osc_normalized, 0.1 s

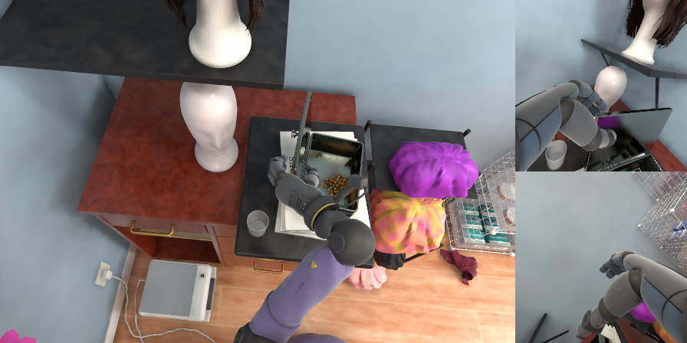R 494 -165 1123, 71 70 1, 70 -70 -11, 83, tips 17 -11 104, 26 92 107, 7 92 107. L 573 240 1038, 81 -10 -57, -14 -99 -2, 36, tips 17 -14 105, 26 -66 107, 7 -66 107. Camera 273 307 1601, 45 1 -89, 9 -100 3

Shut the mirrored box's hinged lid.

[-0.002, 0.000, 0.001, 0.000, 0.000, 0.000, -1.00, 0.000, 0.000, 0.000, 0.000, 0.000, 0.000, 0.000, 0.000, 0.000, 0.009, -0.033, 0.005, 0.046, -0.006, -0.007, 0.13, 0.000, 0.000, 0.000, 0.000, 0.000, 0.000, 0.000, 0.000, 0.000]
